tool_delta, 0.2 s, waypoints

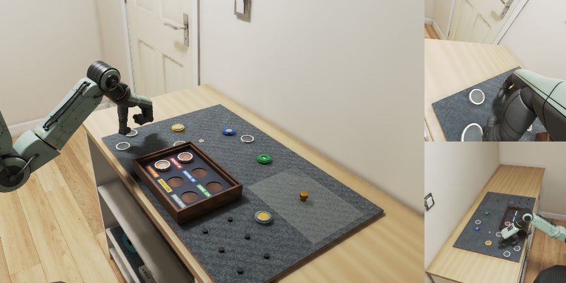R -248 616 1075, 0 100 -1, 51 1 86, 28, tips 22 24 129, 22 89 130, 8 52 89, -14 49 80. Base. Camera 674, 1 52 85, 100 -1 0

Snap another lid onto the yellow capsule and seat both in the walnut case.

R541522520499500504499t500500500i500500500m500500500r500500499 B500500500
